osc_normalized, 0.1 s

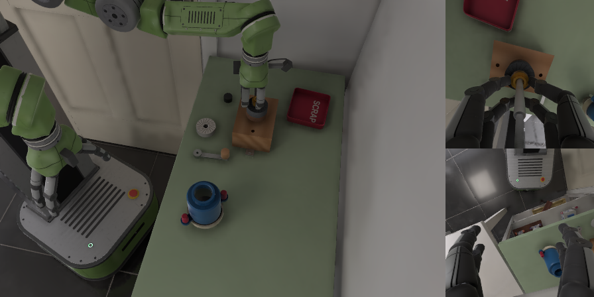R 373 -109 236, 0 0 -100, 0 100 0, 126, tips 18 -74 147, 18 74 147, -18 74 147, -18 -74 147. L 536 334 136, 0 0 -100, 54 -84 0, 23, tips 18 19 146, 18 -20 146, -18 -4 141, -18 5 141. Base. Camera 824 -255 918, -29 45 -84, 85 53 0

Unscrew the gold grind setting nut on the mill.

[0.000, 0.000, 0.000, 0.000, 0.000, 0.000, -1.00, 0.000, 0.000, 0.000, 0.000, 0.000, 0.000, 0.000, 0.000, 0.000, 0.000, 0.000, 0.000, 0.021, -0.014, -0.004, 0.000, 0.002, 0.358, 0.86, 0.000, 0.000, 0.000, 0.000, 0.000, 0.000, 0.000, 0.000, 0.000, 0.000, 0.000, 0.000, 0.000, 0.000, 0.000]
